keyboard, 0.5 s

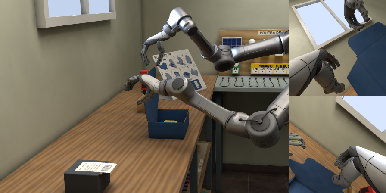R 27 252 1876, -9 100 2, -98 -9 19, 30, tips 15 28 134, 25 73 135, 6 74 135, -11 74 131. L -50 359 1697, -64 65 41, 54 76 -35, 54, tips 13 -16 134, 25 -86 136, 7 -86 135, -11 -87 131. Base. Camera 566, -1 21 98, 100 3 0

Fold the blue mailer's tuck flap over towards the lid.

R> d2 f24 s1 x7 thumb 1 5 0 index 0 -4 0 middle 0 -4 0 ring 0 -5 0
